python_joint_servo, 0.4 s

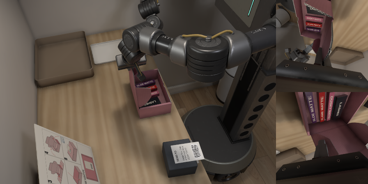R joints 69 34 -97 114 -33 -45 130, 535 -79 945, 54 41 -73, -28 91 31, 0. L joints 93 18 -103 82 -52 19 69, 583 27 1044, -4 -50 -87, 100 -1 -4, 2. Torso joints 837. Camera 713 779 1770, -13 -64 -76, -97 24 -3
right.servo_j([1.199, 0.594, -1.698, 1.985, -0.572, -0.783, 2.276])
right.gripper.move(0.000)
left.servo_j([1.624, 0.314, -1.790, 1.423, -0.909, 0.333, 1.206])
left.gripper.move(0.002)
torso.move(0.837)

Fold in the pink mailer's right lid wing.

right.servo_j([1.101, 0.512, -1.799, 1.923, -0.078, -1.026, 1.913])
left.servo_j([1.623, 0.316, -1.787, 1.428, -0.906, 0.323, 1.214])
left.gripper.move(0.000)
